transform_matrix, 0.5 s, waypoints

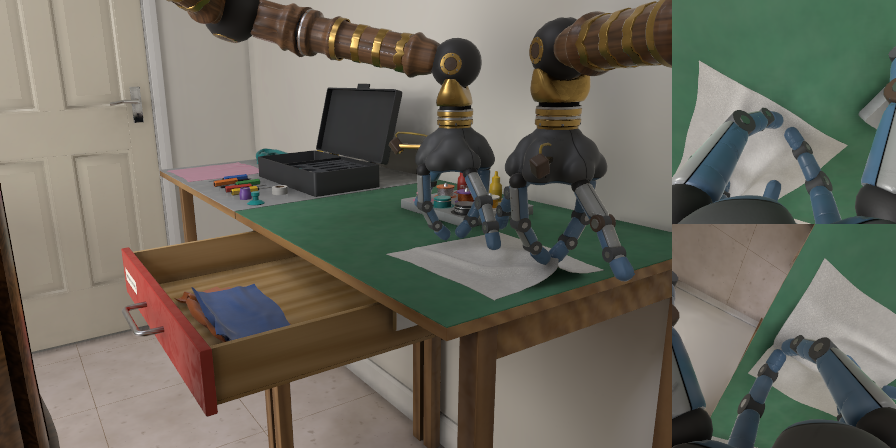R 662 -91 863, 0 0 -100, 37 93 0, 195, tips 0 -148 155, 9 0 178, 0 136 163, -10 0 178. L 693 121 849, -1 0 -100, 37 93 -1, 195, tips 0 148 155, 15 0 179, 0 -138 162, -15 0 179. Base. Camera -70 -560 1134, 58 78 -26, 80 -60 -3
right matrix: -0.928 0.372 -0.001 0.662 0.372 0.928 0.000 -0.091 0.001 0.000 -1.000 0.863; gripper: 0.195; thumb: 0.000 -0.148 0.155; index: 0.009 0.000 0.178; middle: 0.000 0.136 0.163; ring: -0.010 0.000 0.178
left matrix: -0.929 0.370 -0.005 0.693 0.370 0.929 -0.005 0.121 0.003 -0.006 -1.000 0.849; gripper: 0.195; thumb: 0.000 0.148 0.155; index: 0.015 0.000 0.179; middle: 0.000 -0.138 0.162; ring: -0.015 0.000 0.179
base: 0.000 0.000 0.000

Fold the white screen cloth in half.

right matrix: -0.928 0.373 -0.001 0.662 0.373 0.928 0.000 -0.091 0.001 0.000 -1.000 0.865; thumb: 0.000 -0.147 0.155; index: 0.014 0.000 0.179; ring: -0.015 0.000 0.179
left thumb: 0.000 0.147 0.156; middle: 0.000 -0.139 0.161; ring: -0.014 0.000 0.179
